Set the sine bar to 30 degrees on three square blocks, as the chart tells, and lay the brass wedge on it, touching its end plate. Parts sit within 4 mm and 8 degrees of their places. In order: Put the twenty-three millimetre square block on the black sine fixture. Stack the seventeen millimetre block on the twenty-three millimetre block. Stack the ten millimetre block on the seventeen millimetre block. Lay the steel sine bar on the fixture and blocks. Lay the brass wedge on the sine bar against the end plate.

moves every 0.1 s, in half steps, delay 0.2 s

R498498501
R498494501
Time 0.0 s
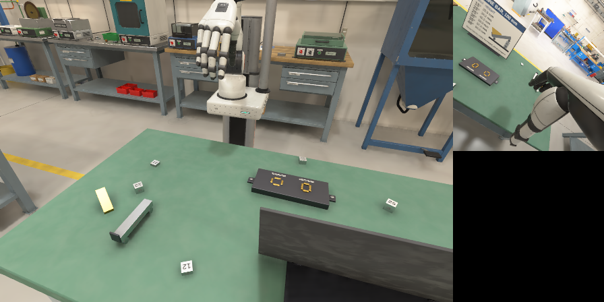C533 R498550449500600500473500404137t521485675i530648677m506649678r482650673l460647646e509484585

R501482502e500482500
R501464502e500464500
R498452501e500456500
R498448501e500458500
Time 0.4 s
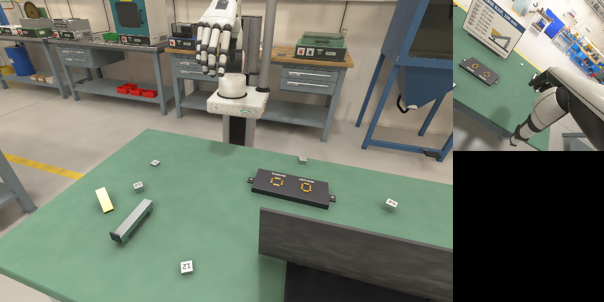C533 R498547449500600500473500404137t521485675i530648677m506649678r482650673l460647646e509483585

R499454502e500460500
R501458502e500460500
R501464502e500460500
R498472501e500460500
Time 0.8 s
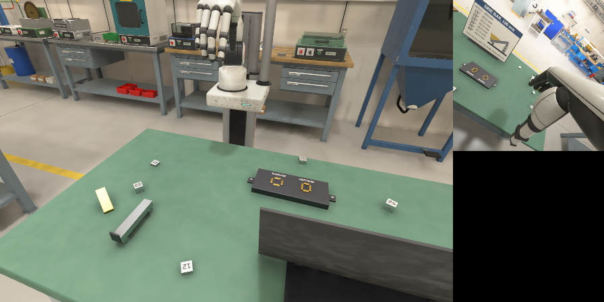C533 R498536449500600500473500404137t521485675i530648677m506649678r482650673l460647646e509473585

Re500476500
R498498501
hold
hold
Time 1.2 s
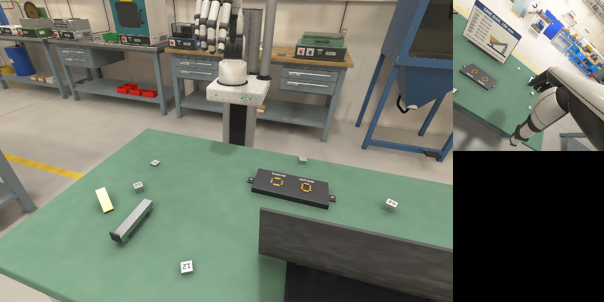C533 R498532449500600501473500404137t521484675i530648677m506649678r482650673l460647646e509465585

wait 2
Ri498500500m500488500r500497501
Ri496500500m500457491r500465500l501486506
Ri493500499m501425462r501423476l505444506
Ri494500499m503430441r503417439l510413476
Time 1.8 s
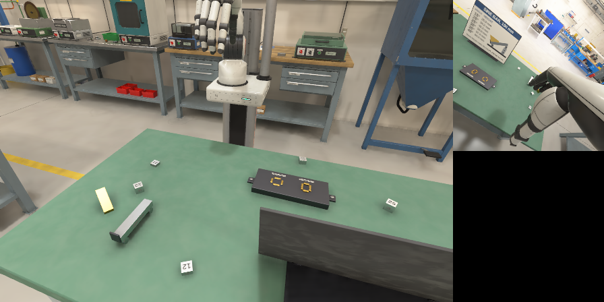C533 R498531449500600500473500404137t521485675i529649677m506642678r482648673l460647646e509466585

Rm506459440r504447424l508428440
Rm504488468l505465438
Ri499500500m500496490l501497462
Rm499500495r500501496l501500491
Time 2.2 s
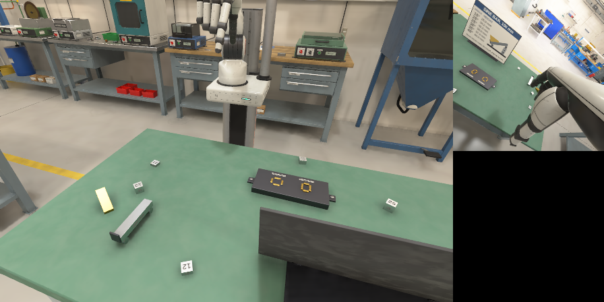C533 R498531449500600500472500404100t521484675i522648676m509563614r486557605l470554609e509466585

Rr500500498l501500497
Rl501500497
Rm500500499l501500497
Rl500501498
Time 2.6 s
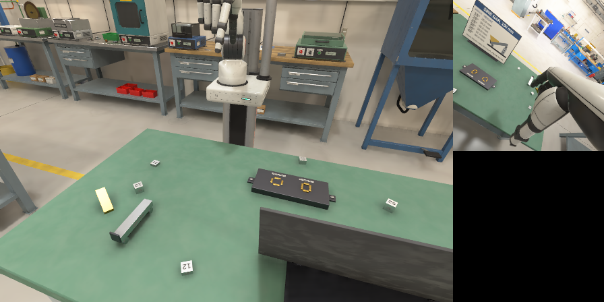C533 R498531449500600500473500404100t521484675i521648676m508562606r486557594l470554588e509466585

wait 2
B501503498
B503511493
B507521486
B511532480
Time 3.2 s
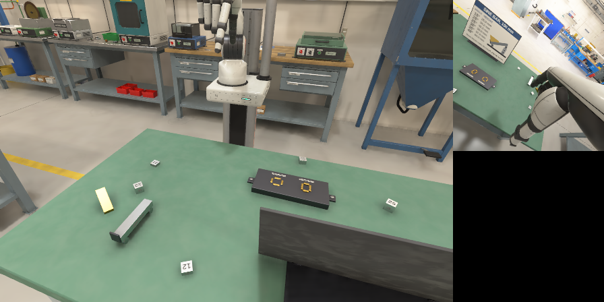C533 R498531449500600500472500404100t521484675i521648676m508562605r486557594l470555585e509466585

B514541474
B517549468
B520555464
B521559462
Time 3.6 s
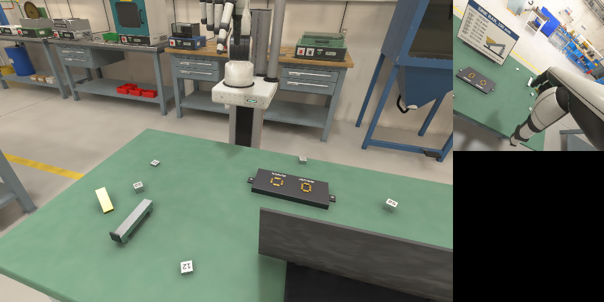C533 R501531442500600500467500406100t521484675i521648676m508562605r486557594l470555585e520466577

B522561460
B522562459
B521559461
B521557462
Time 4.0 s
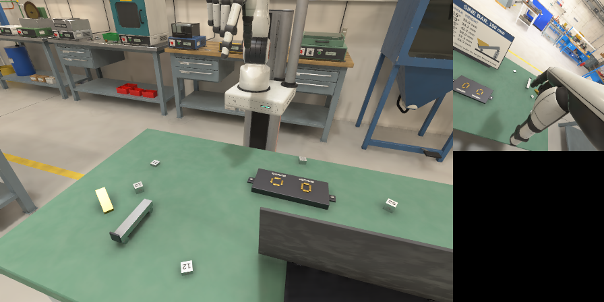C533 R507531428500600500456500410100t521484675i521648676m508562605r486557594l470555585e541466560

B518551467
B516546470
B513537475
B509527482
